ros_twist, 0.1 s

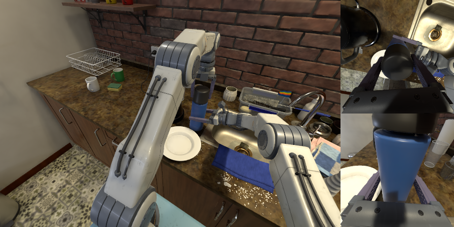R 821 254 99, 1 96 -28, 100 -2 0, 72. L 822 237 225, 0 0 -100, 35 -94 0, 73. Camera 231 45 621, 65 40 -65, 53 -85 0

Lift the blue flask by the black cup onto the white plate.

right_twist: {linear: {x: 0.000, y: 0.000, z: 0.000}, angular: {x: 0.00, y: 0.00, z: 0.00}}
right_gripper: {position: 0.064}
left_twist: {linear: {x: 0.000, y: 0.000, z: 0.000}, angular: {x: 0.00, y: 0.00, z: 0.00}}
left_gripper: {position: 0.063}
